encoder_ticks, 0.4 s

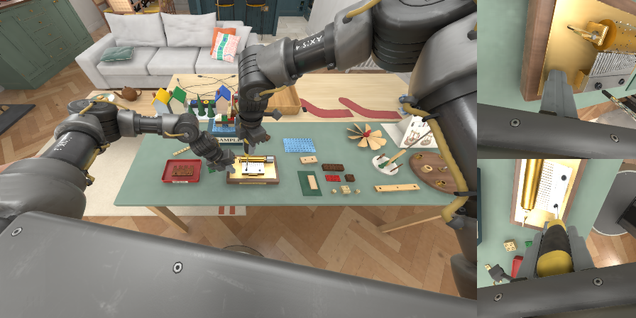R joints 117 -11 -124 90 -51 26 -117, 491 41 221, 1 0 -100, -78 -63 0, 29. L joints 75 35 -101 105 -45 -10 -18, 486 105 54, 8 -48 -88, 15 -86 48, 0. Torso joints 781. Base. Head 10 54. Camera 120 13 667, 57 10 -81, 17 -98 0
3376,1921,642,3069,1466,2346,722,29,2898,2441,893,3239,1539,1937,1842,0,781,0,0,2048,2162,2667

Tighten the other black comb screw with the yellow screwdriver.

3381,1913,623,3070,1492,2348,358,0,2890,2436,890,3229,1544,1934,1836,1,782,0,0,2048,2160,2667
